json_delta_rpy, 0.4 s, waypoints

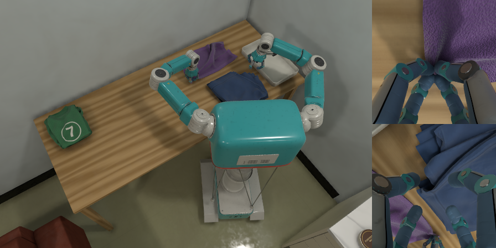R 500 -88 949, 10 10 -99, -70 71 0, 46, tips 0 -29 123, 30 0 123, 0 30 123, -29 0 123. L 515 283 801, 1 0 -100, 96 -28 1, 3, tips 0 9 123, 8 0 123, 0 -7 122, -9 0 121. Base. Camera -633 370 2351, 47 -2 -88, -5 -100 0

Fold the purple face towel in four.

{"right": {"position": {"x": -0.2, "y": -0.1, "z": 0.2}, "grip": 0.37, "thumb": {"thumb_x": 0.0, "thumb_y": -0.2, "thumb_z": 0.1}, "index": {"index_x": 0.3, "index_y": 0.0, "index_z": 0.1}, "middle": {"middle_x": 0.0, "middle_y": 0.3, "middle_z": 0.1}, "ring": {"ring_x": -0.3, "ring_y": 0.0, "ring_z": 0.1}}, "left": {"position": {"x": -5.7, "y": 6.7, "z": 26.7}, "rotation": {"roll": 0.2, "pitch": -1.9, "yaw": -0.1}, "grip": 0.00, "thumb": {"thumb_x": 0.0, "thumb_y": -31.9, "thumb_z": -28.2}, "index": {"index_x": -39.7, "index_y": 0.0, "index_z": -44.7}, "middle": {"middle_x": 0.0, "middle_y": 38.3, "middle_z": -42.6}, "ring": {"ring_x": 38.2, "ring_y": 0.0, "ring_z": -40.7}}, "base": {"forward": -0.3, "left": 0.0, "turn_left": 0.0}}
